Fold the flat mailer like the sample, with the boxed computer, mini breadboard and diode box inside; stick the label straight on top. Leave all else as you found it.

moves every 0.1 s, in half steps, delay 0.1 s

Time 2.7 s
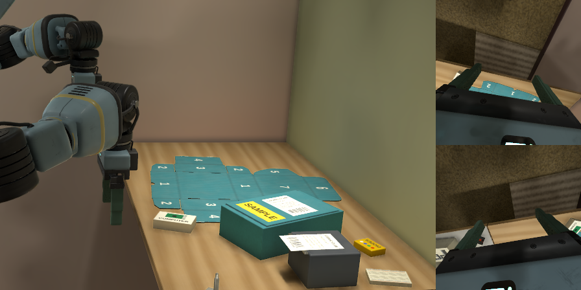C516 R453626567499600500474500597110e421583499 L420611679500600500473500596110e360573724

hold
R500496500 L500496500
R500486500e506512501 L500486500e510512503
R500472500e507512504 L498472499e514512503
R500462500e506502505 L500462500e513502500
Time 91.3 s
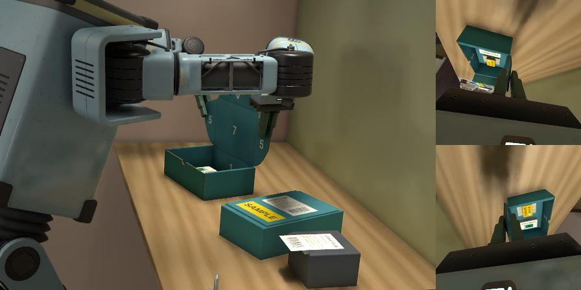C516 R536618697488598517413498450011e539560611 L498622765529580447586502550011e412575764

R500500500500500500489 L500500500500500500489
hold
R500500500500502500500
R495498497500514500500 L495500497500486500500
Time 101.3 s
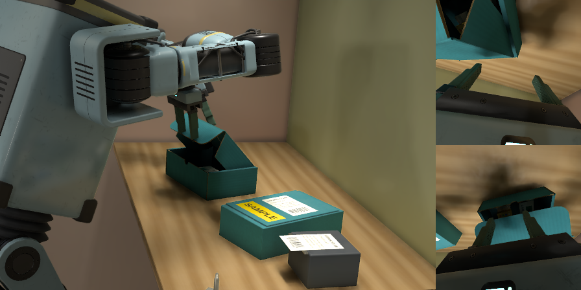C516 R486622706515599509450500586060e524556641 L504627755543588482499520598110e405563768

L545516441476522516500
L537516436475524515500
L530514432475522515500e575524450
L522510434477520514500
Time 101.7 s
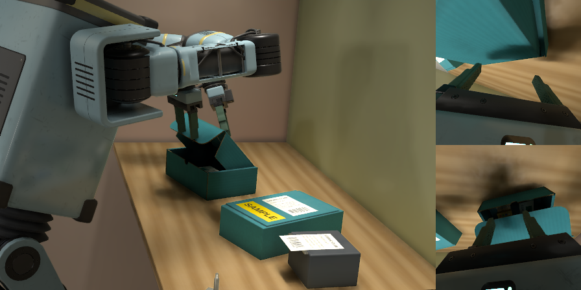C516 R486622706515599509450500586060e524556641 L514631740525586456513542590110e427572756

L517506445484518511500
L511504462489512507500
L506504483
hold
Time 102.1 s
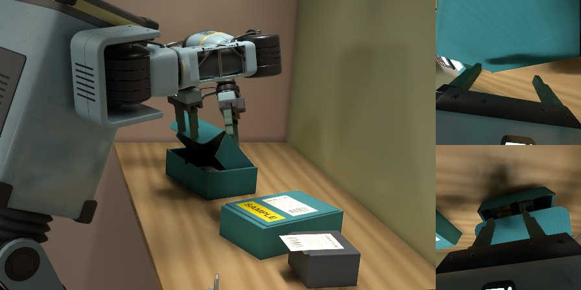C516 R486622706515599509450500586060e524556641 L517632730514582445519552583110e435574749

L500500500500500500500
hold
L500500500
R502502501 L501504503
R507500504500498500500 L500516507500498500500
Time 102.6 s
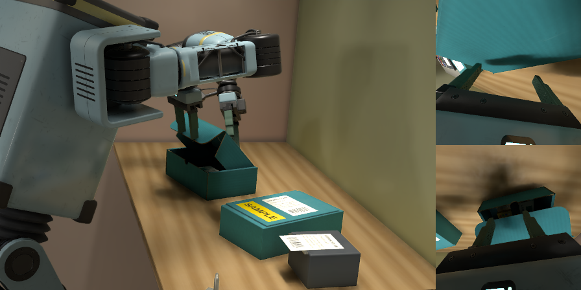C516 R486622706515599509450500586060e524556641 L517632730513582444519553583110e435575749

R509506505500496500500 L500526507500496500500
R502518501 L498530503
R495530497 L495526497
R495534497 L488516493
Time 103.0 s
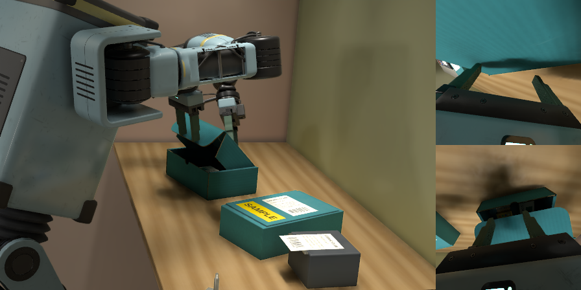C516 R486625706514599509448500585060e525557641 L517637731514582444518553583110e435577748

R502530501501500498500 L485506491
R510522506503500495500e498504503 L485502491
R515518509505500491500e499498502 L488502493
R517514510506500490500e499500502 L493504496
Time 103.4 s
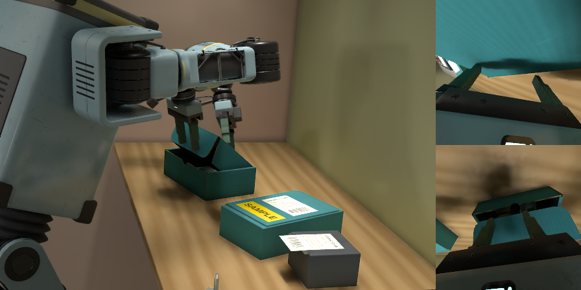C516 R488631707518598510448500586060e524560642 L515638729515582445517553583110e432578751

R514518508506500490500e499504502 L497508498
R507522504506500490500e495506504 L498514499
R500526500505500491500e494510506 L498520499
R497528498504500493500e497512505 L500526500
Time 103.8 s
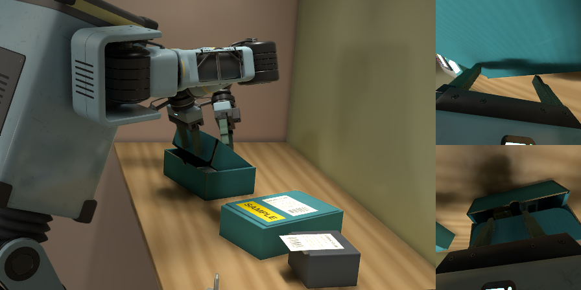C516 R489635708525596515449500586060e523561643 L514639729514582444518554583110e432579751

R495528497 L500528500
R497520498 L502522501
R497512501 L501516503
L499516502
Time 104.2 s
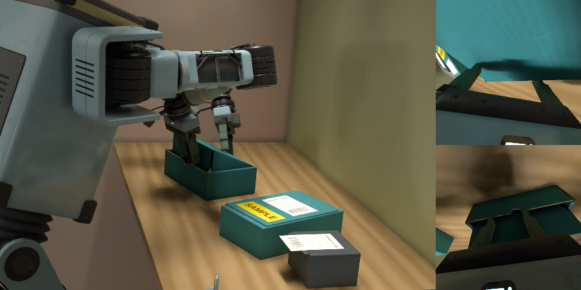C516 R488640707526595515449500586060e522564644 L514643729514581444518554582110e432581750

R495498497 L501516503
R483490490 L503516502
R471476482 L503516502
R464460478 L503520502
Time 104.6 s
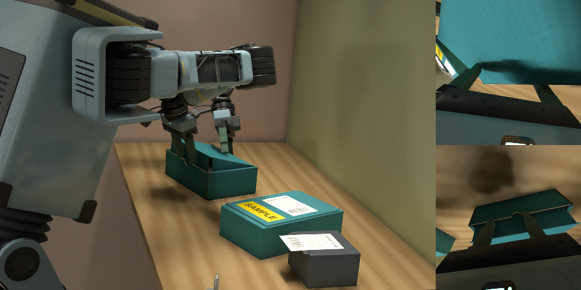C516 R484638705526595515449500586060e522563645 L514645729514582444518554582110e433582749

R468448480e496466502 L503526502
R476444485e497462501 L502532504
R485450491e498468499 L502528504
R493476496 L501520503
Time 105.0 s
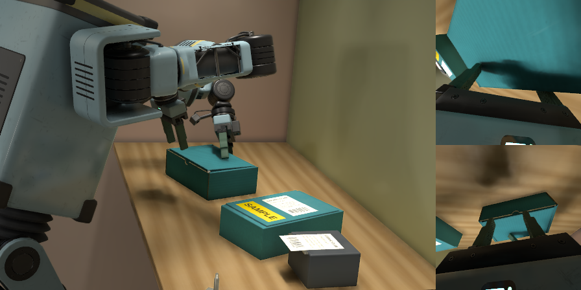C516 R479626702526595516448500586060e522556645 L515649729514581443518554582110e434584746

R498494499500500500500 L501508503
L501496503
R502500501 L502476504
L505446503e496462519
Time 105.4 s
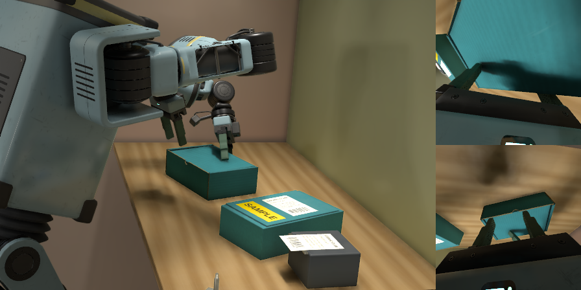C516 R479626702526595516448500586060e522556645 L515649729514582444518554582110e434584747

L505426503e496452518
L505422503e495454516
L503430502
L502450501
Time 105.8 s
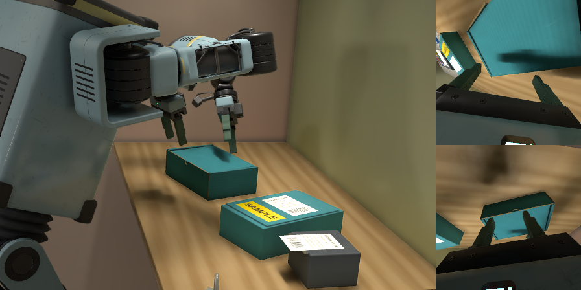C516 R479626702526595516448500586060e522556645 L516632730514582445518553583110e433574751

L502470501
L502488501
hold
hold
